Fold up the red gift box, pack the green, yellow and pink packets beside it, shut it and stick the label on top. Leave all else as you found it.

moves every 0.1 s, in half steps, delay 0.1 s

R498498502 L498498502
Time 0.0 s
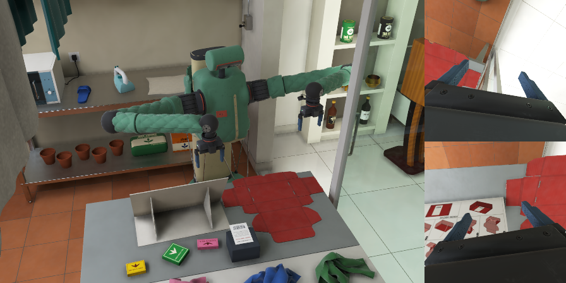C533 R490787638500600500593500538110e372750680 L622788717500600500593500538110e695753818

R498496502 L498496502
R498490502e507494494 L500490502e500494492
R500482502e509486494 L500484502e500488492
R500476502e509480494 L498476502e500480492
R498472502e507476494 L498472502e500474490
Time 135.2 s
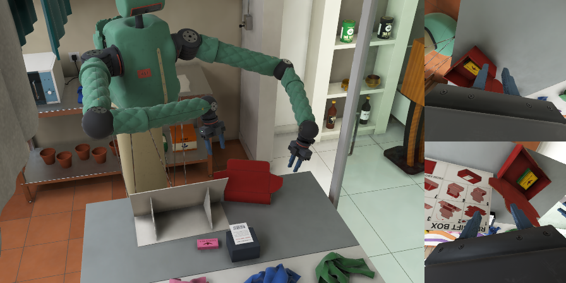C533 R496763626518597482570500571065e383683568 L589801645472596491550506414030e588725774

R460462371500452500500
R464476371500450500500
R475478366500450500500
R483496363498450500500e436504499
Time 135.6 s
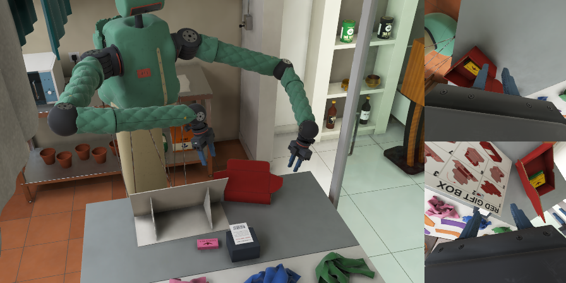C533 R489757598524597490541499591065e358679565 L589801645472596491550506414030e588726774

R491506363498452500500e459508500
R497520366498452500500e482524500
R499536376500454500500e496540499
R501562392500460498500e512546498
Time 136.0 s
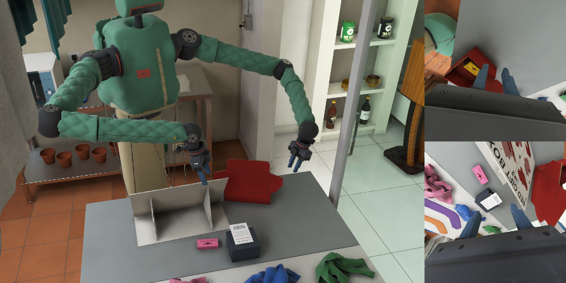C533 R489761569525597499507499600065e350683565 L589801645472596491550506414030e588726774

R498592419498468498500e522560500
R496614452498478500500e529568500
R495618485e531564502
R495628507e536572505
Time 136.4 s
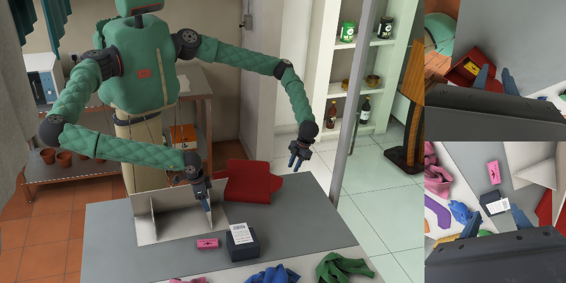C533 R488784557525597503490499600065e352694566 L589801645472596491550506414030e588727775

R496624513e536572507
R493628516e535574509
R493628516e537578511
R496612511e533566512
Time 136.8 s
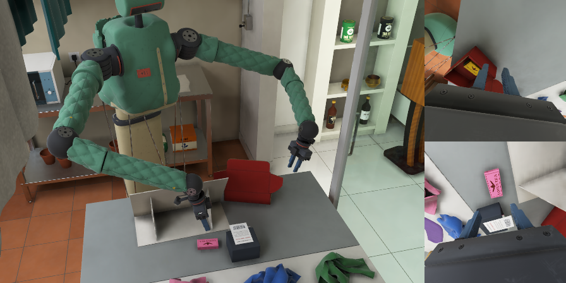C533 R488811559525597503490499600065e357708567 L589801645472596491550506414030e588726774

R494598511e531558512
R496556509
R497518505
R498496500
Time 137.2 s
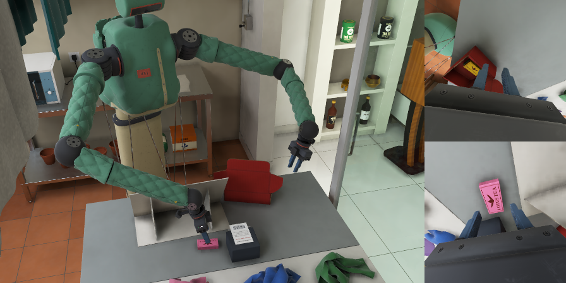C533 R488825561525597503491500600065e360715568 L589801645472596491550506414030e588726775

hold
R498498500500500498494
R498512500
R498528498
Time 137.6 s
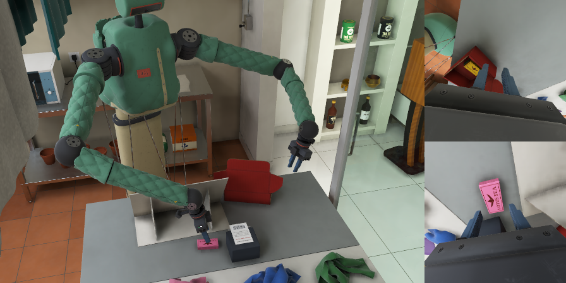C533 R488826561526597503491500600059e360716569 L589801645472596491550506414030e588726774

R498536500500502500500
R498538500
R498538502
R498532502
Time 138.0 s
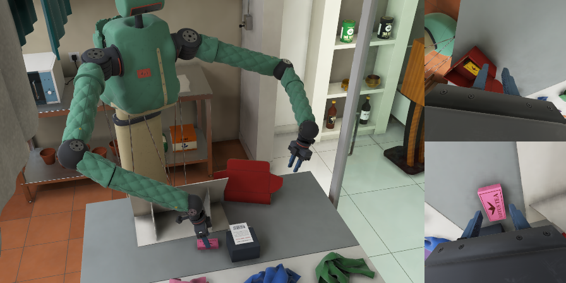C533 R488835561526597503491500600059e362721570 L589801645472596491550506414030e588726774

R498518502
R498504500
hold
hold
R498498500500502500497
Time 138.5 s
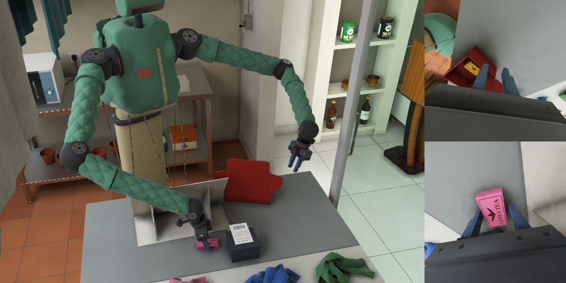C533 R488837561526597502491500600059e362723571 L589801645472596491550506414030e588726775

Re519502502
R498496500500500500500
R498496500500498500497
hold
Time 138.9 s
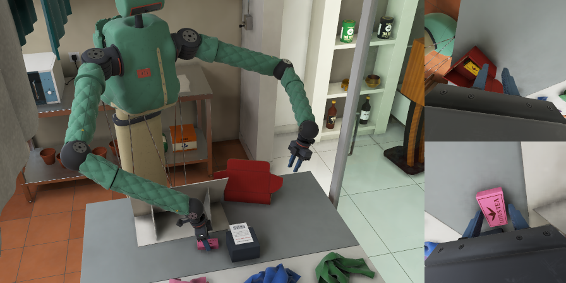C533 R488837560526597502492500600053e363722570 L589801645472596491550506414030e588726774

R496498503500500500497
hold
R496496501500500500497
hold
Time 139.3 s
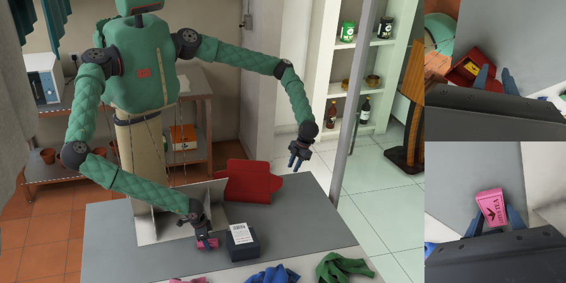C533 R488837561526597503492500600047e363722570 L589801645472596491550506414030e588726774

R498498500500500500497
hold
R496498503500500500497
hold
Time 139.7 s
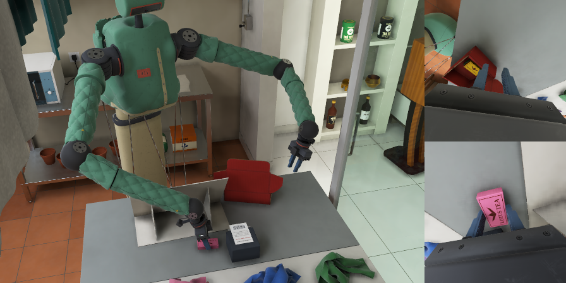C533 R488837561526597503492500600044e363722570 L589801645472596491550506414030e588726774

hold
R498492500
R498464500
R498430500
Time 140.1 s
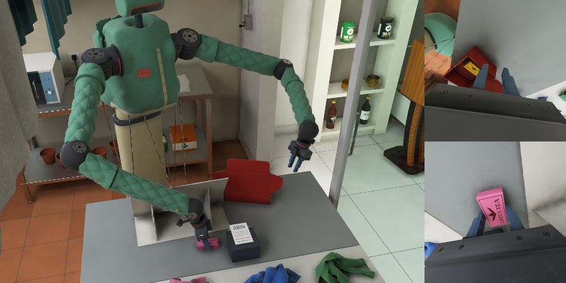C533 R488835561525597503492500600044e362721570 L589801645472596491550506414030e588726774

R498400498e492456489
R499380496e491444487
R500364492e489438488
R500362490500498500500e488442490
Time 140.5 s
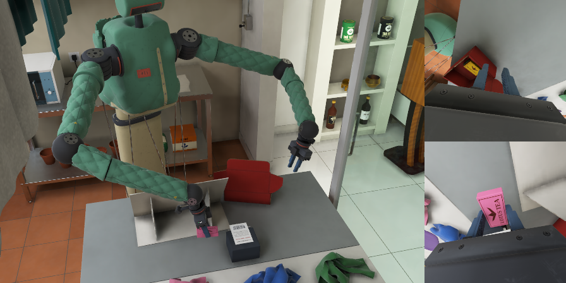C533 R488811560526597502492500600044e357708567 L589801645472596491550506414030e588726775

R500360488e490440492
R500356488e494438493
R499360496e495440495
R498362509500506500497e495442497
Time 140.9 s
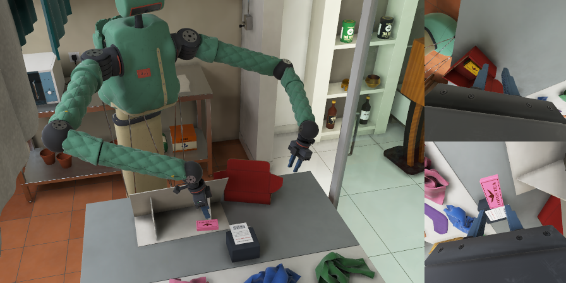C533 R489782557526597502491500600042e352693566 L589801645472596491550506414030e588726775

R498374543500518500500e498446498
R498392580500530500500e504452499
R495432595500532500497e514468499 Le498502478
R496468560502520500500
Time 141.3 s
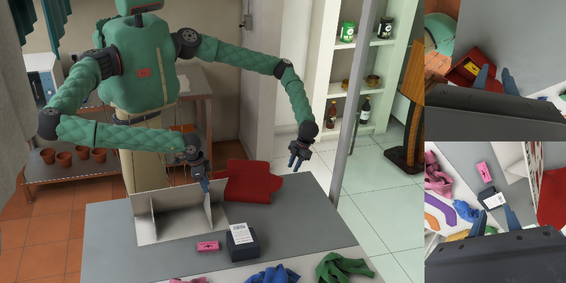C533 R489760571526596497509501600036e349681566 L589801645472596491550506414030e588725774

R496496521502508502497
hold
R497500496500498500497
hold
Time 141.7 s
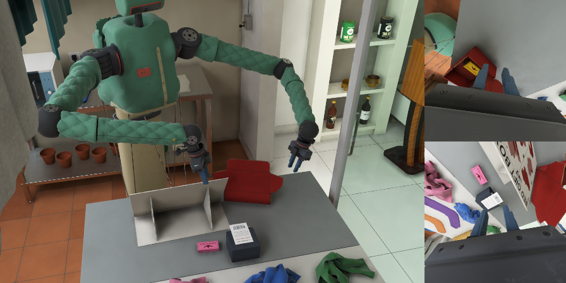C533 R489760573525597497512500599030e350681566 L589801644472596491550506414030e588725774

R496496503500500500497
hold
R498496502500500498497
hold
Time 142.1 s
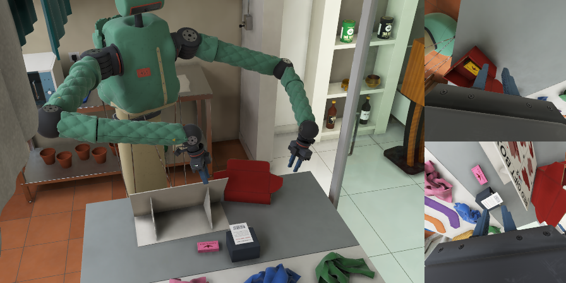C533 R489759574526597497512500599024e350681566 L589801645472596491550506414030e588725774

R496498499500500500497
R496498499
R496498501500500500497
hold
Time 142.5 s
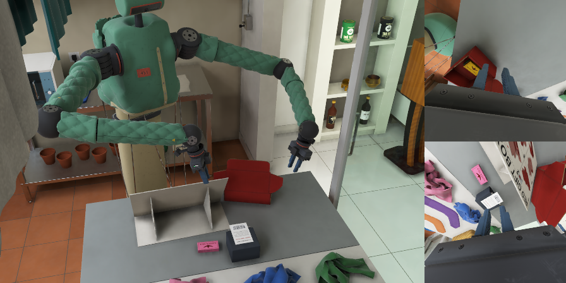C533 R488760573526597497512500599018e350681566 L589801645472596491550506414030e588725774

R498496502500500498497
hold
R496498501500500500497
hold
